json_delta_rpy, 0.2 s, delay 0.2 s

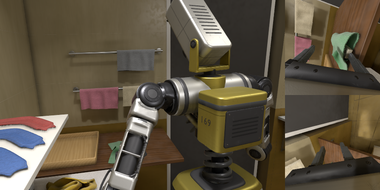R 416 -170 124, 67 0 -74, -74 0 -67, 48. L 373 219 78, 93 -33 -19, -18 6 -98, 110. Base. Camera -534 440 571, 92 -32 -23, -33 -94 -3

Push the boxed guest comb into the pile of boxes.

{"left": {"position": {"x": 5.9, "y": -2.0, "z": 0.7}}}
